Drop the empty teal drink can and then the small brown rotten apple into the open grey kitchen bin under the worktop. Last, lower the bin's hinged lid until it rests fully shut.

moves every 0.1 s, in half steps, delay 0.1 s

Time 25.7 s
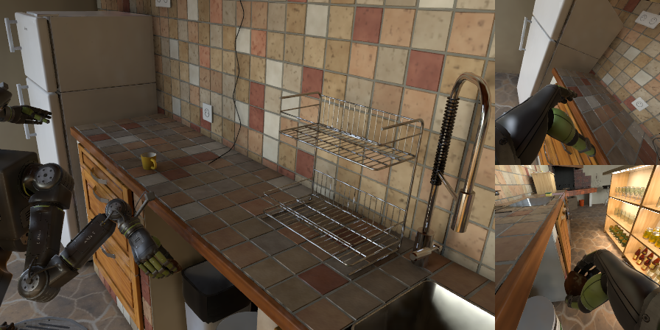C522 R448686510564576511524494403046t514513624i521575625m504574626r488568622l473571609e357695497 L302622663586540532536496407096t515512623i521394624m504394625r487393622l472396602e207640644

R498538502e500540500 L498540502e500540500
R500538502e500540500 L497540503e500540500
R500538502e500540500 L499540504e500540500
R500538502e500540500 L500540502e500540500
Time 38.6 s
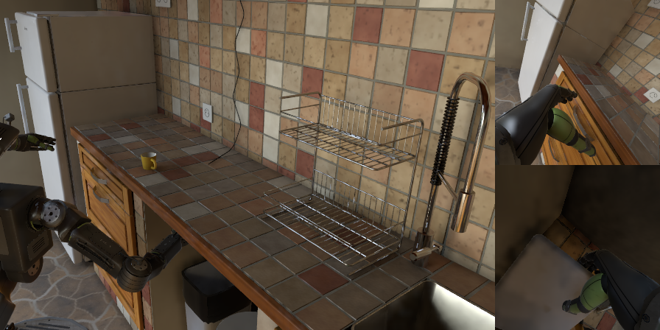C522 R483721625569558543547419534073t515505625i521595626m504590625r488590622l472591609e413708522 L302650663586540531536496407096t515512623i521394624m504394625r487393622l472396602e207669644

R443526459500502498500t500503500m500496500r500497500l500502499e454532457
R446534464503502497500t500502500i500498500m499500500r500498500l499502499e450538465
R445542468t500507500i500495501m500499500
R449548469503500497500t500501500i500491500m500499500r500499500l499500500
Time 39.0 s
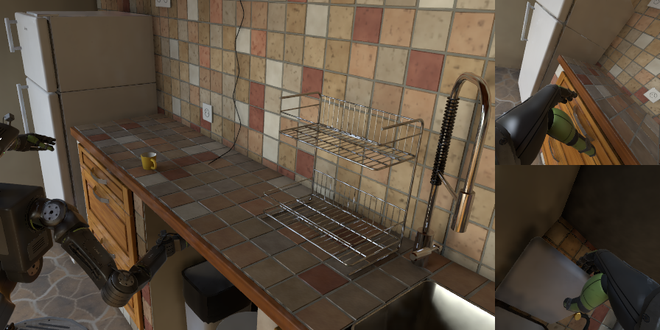C522 R473726617571556542546417533069t515507625i521596626m504586625r488587622l473588610e405713516 L302650663586540532536496407096t515512623i521394624m504394625r487393622l472396602e207669644

R455550472503502497500t500501500i499500500
R458554475505502497500t500505500i500499500m500497500e442540486
R466554478505502497500t500499500i500498500m500499500e449536491
R473558482503502497500t500497500e453534498
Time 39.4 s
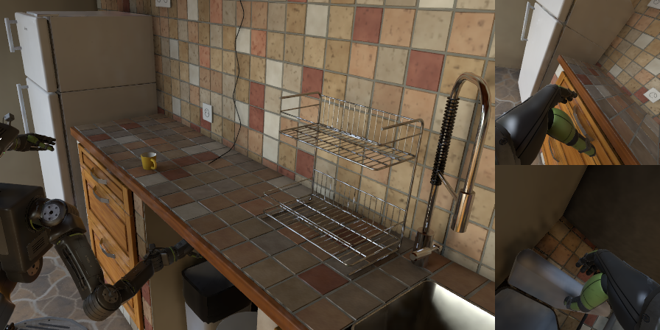C522 R462739610573553543544415530061t515511625i521591626m504584625r488586622l473585610e390724510 L302650663586540532536496407096t515512623i521394624m504394625r487393622l472396602e208669644

R479560485503502495500i500498499m500501500e460530504
R480560490505502495500i500498500
R484556490505502495500t500499500i500497500
R490548492505500495500t500504500i500499500m500498500r500495500l500498499
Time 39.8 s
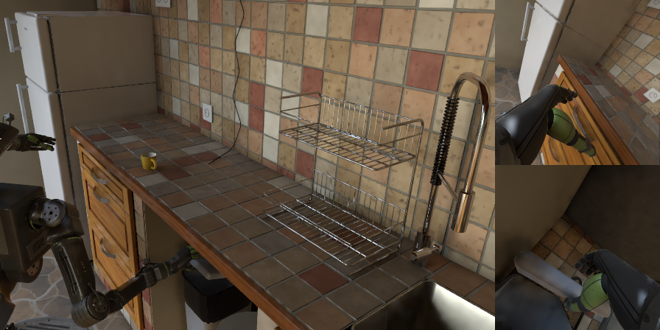C522 R458750607575549543542413527064t515507625i521588626m504585625r488586622l473585610e384729511 L302650663586540532536496407096t515512623i521394624m504394625r487393622l472396602e208669644

R491536494505500497500t501509500i500498500m500497500l500498499
R493528496505500497500t501508500i500499500l499499499
R494518499503500497500t500508499i500498500m500498499l499502498
R496510499i500498500
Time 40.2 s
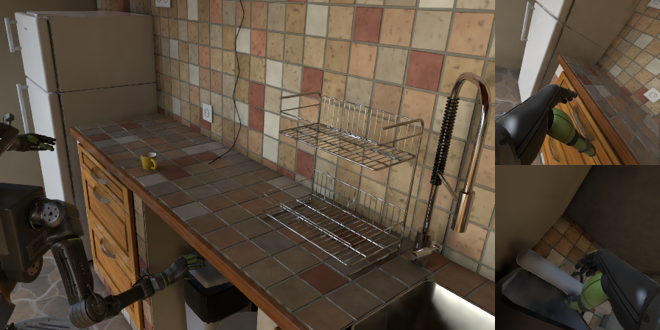C522 R456759605577545545539411523054t516514625i521585626m504582625r488581622l473580611e381732514 L302650663586540532536496407096t515512623i521394624m504394625r487393622l472396602e208669644

Rt500497500i500497500m500500501r500501500l499503498
R498500500500500500500t500494500m500501501
Rt500494500
Rt500496500
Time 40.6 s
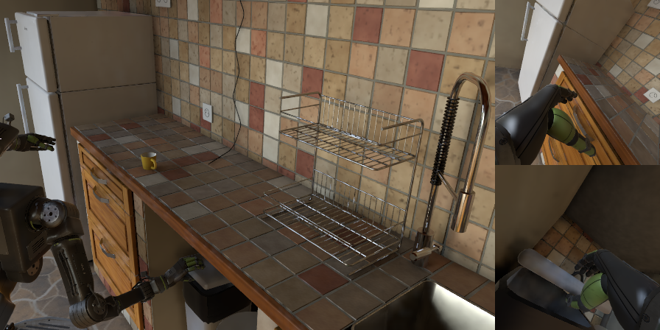C522 R456760605578544545538410523054t515513624i521582626m504582626r488582622l472584609e381732514 L302650663586540532536496407096t515512623i521394624m504394625r487393622l472396602e207669644

hold
R496502499
R495508497t500501500
R489514494
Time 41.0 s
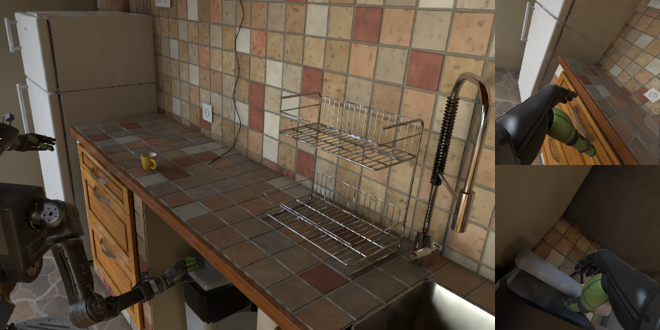C522 R456760605578544545538410523058t515509624i521582626m504582626r488582622l472584609e381732514 L302650663586540532536496407096t515512623i521394624m504394625r487393622l472396602e207669644

R485516493t500502500
R487516493
R493516494t500503500
R497512497
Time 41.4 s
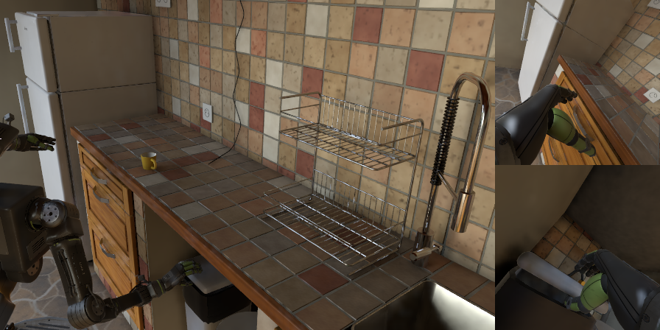C522 R453765603578544545538410523057t515510624i521582626m504582626r488582622l472584609e380732514 L302650663586540532536496407096t515512623i521394624m504394625r487393622l472396602e208669644

R498508500
R500506502t499502500
R500506502
R500506502
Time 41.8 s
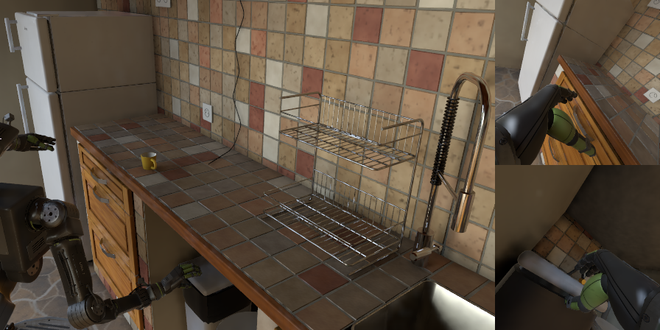C522 R453767603578544545538410523055t515512624i521582626m504582626r488582622l472584609e380733514 L302650663586540532536496407096t515512623i521394624m504394625r487393622l472396602e208669644

R500506502
R500506502
R500506500
R500506500
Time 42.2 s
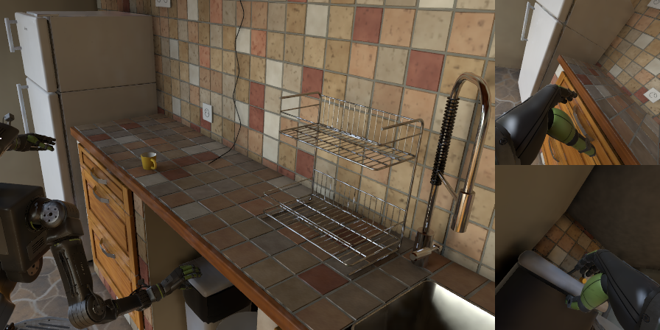C522 R453769603578544545538410523054t514513624i521582626m504582626r488582622l472584609e380733515 L302650663586540532536496407096t515512623i521394624m504394625r487393622l472396602e208669644

R500506502
R500506502t501499500
R500506500
hold
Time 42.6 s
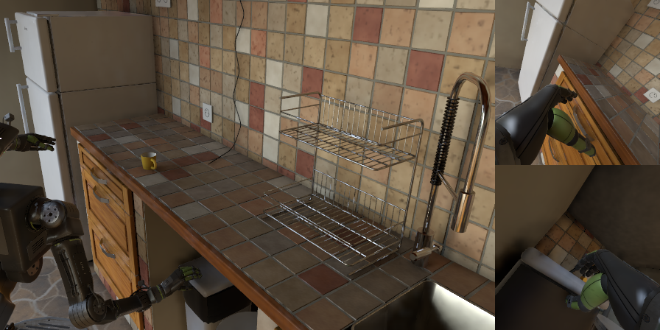C522 R453770603578544545538410523054t515513624i521582626m504582626r488582622l472584609e380734516 L302650663586540532536496407096t515512623i521394624m504394625r487393622l472396602e208669644

R498500502
hold
hold
R491496494
R478494487500498502500t500494500i500506500m500506500r500506500l500506500
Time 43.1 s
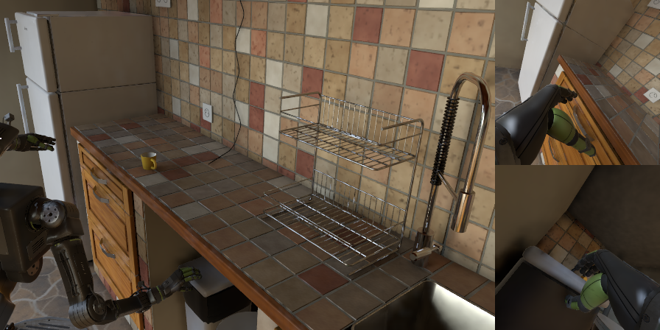C522 R453771603578544545538410523055t515512624i521582626m504582626r488582622l472584609e380734516 L302650663586540532536496407096t515512623i521394624m504394625r487393622l472396602e208669644

R461488473t500493500r500507500l501504500
R448478464499498504500l501504499
R443462459t500488500i500511500m500511500r500512500l500508497
R447450460502498502500t500494500i500506500m500506500r500505500l499507498
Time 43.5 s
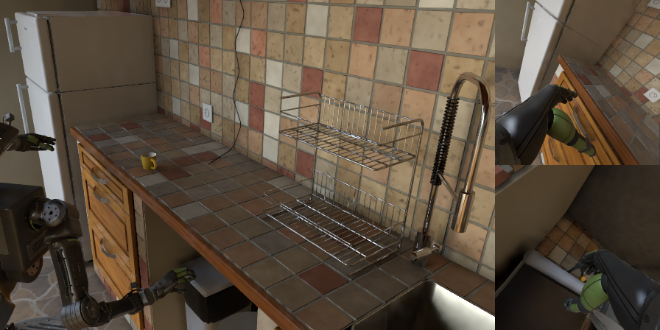C522 R445768598576546546539411524066t515506624i521588626m504588626r488588622l473587610e376730509 L302650663586540532536496407096t515512623i521394624m504394625r487393622l472396602e208669644

R458450469t500487499i500510500m500514500r500513499l500510496
R468456477502498500500t500494500m500507500r500506499l500507497
R480466488t500491498i500508498m500510499r500510500l500508496
R487478493t500495499i500506498l499507496
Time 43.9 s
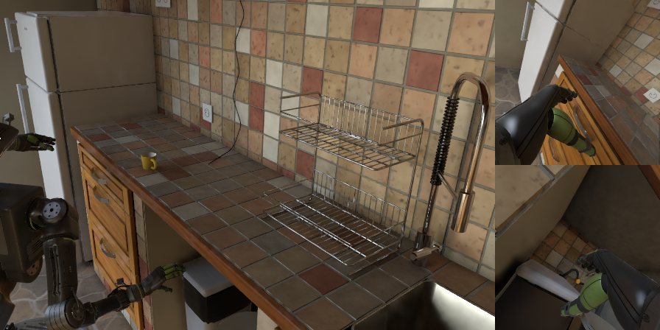C522 R435757590575546547540411524094t515492624i521601626m504602626r488602621l473599605e370722497 L302650662586540532536496407096t515512623i521394624m504394625r487393622l472396602e208669644

Rr500504500
R498498500
hold
hold
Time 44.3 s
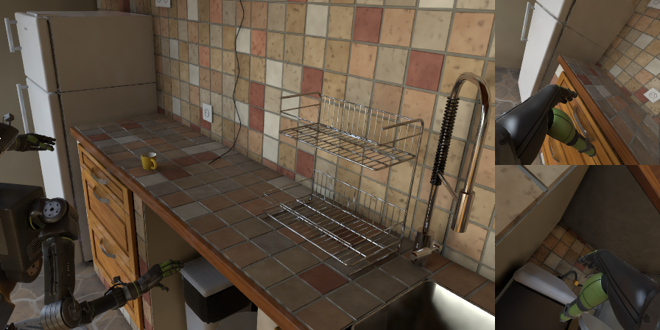C522 R434756590575546547540411523096t515488623i521604625m504606625r488607622l472602603e369721496 L302650663586540532536496407096t515512623i521394624m504394625r487393622l472396602e208669644

hold
hold
hold
hold
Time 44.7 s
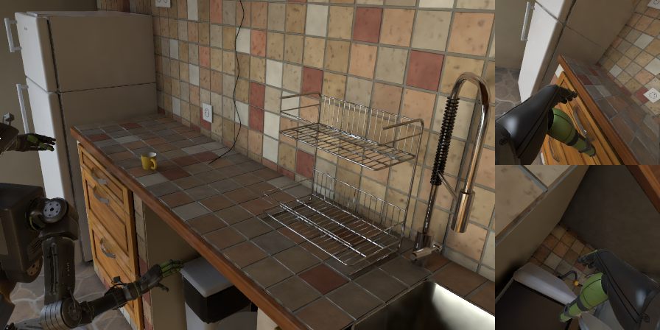C522 R434756590575546547540411523096t515488623i521604625m504606625r488607622l472602603e369721496 L302650663586540532536496407096t515512623i521394624m504394625r487393622l472396602e208669644

hold
hold
hold
hold
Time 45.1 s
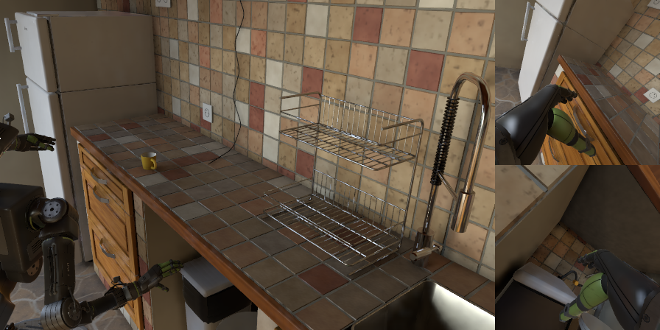C522 R434756590575546547540411523096t515488623i521604625m504606625r488607622l472602603e369721496 L302650663586540532536496407096t515512623i521394624m504394625r487393622l472396602e208669644

done
